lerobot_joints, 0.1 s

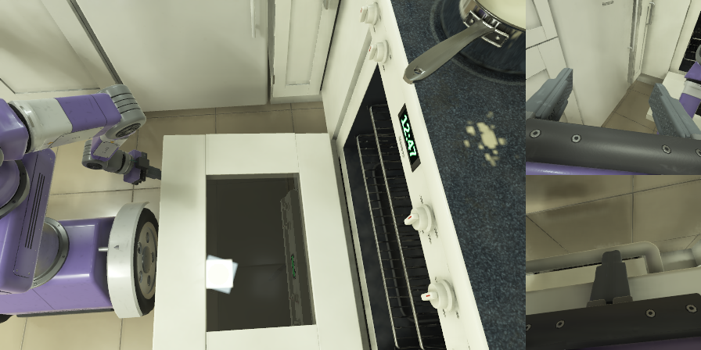R joints 51 112 13 80 37 -77 -3, 254 -309 259, 0 -63 -77, 100 1 0, 0. L joints 31 41 10 146 105 59 -32, 364 40 760, 50 -85 -17, -86 -47 -19, 94. Torso joints 23. Camera -252 -621 1363, 40 -2 -92, -6 -100 -1
{"right_j1.pos": 50.6, "right_j2.pos": 111.6, "right_j3.pos": 13.2, "right_j4.pos": 80.5, "right_j5.pos": 36.7, "right_j6.pos": -76.7, "right_j7.pos": -3.2, "right_grip.pos": 0, "left_j1.pos": 31.2, "left_j2.pos": 41.1, "left_j3.pos": 9.9, "left_j4.pos": 146.0, "left_j5.pos": 105.3, "left_j6.pos": 58.6, "left_j7.pos": -31.5, "left_grip.pos": 100, "t1.pos": 22.7}

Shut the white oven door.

{"right_j1.pos": 49.4, "right_j2.pos": 106.5, "right_j3.pos": 13.2, "right_j4.pos": 89.1, "right_j5.pos": 38.3, "right_j6.pos": -84.5, "right_j7.pos": -0.5, "right_grip.pos": 0, "left_j1.pos": 31.3, "left_j2.pos": 41.2, "left_j3.pos": 9.8, "left_j4.pos": 146.0, "left_j5.pos": 105.2, "left_j6.pos": 58.6, "left_j7.pos": -31.6, "left_grip.pos": 100, "t1.pos": 23.1}
